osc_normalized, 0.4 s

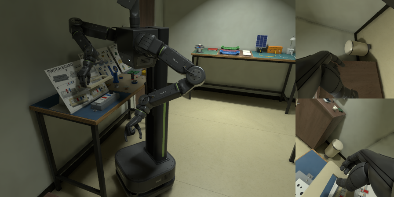R 388 -17 167, 1 -2 -100, 78 62 -1, 15, tips 13 25 104, 20 53 105, 6 52 105, -9 36 47, -18 35 43. L 261 379 -28, 9 50 -86, -98 18 0, 43, tips 12 -1 104, 13 -77 105, 6 -37 62, -8 -34 55, -18 -33 50. Base. Camera 605 1152 567, -45 -80 -40, -87 49 -1

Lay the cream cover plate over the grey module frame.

[-0.142, 0.133, -0.342, 0.000, 0.000, 0.000, 0.99, 0.000, 0.000, 0.000, 0.000, 0.000, 0.000, 0.000, 0.000, 0.000, 0.000, 0.000, 0.000, 0.000, 0.000, 0.000, 0.000, 0.000, 0.000, 0.000, 0.000, 0.000, -0.06, 0.000, 0.000, 0.000, 0.000, 0.000, 0.000, 0.000, 0.000, 0.000, 0.000, 0.000, 0.000, 0.000, 0.000, 0.000, 0.000, 0.000, 0.000]
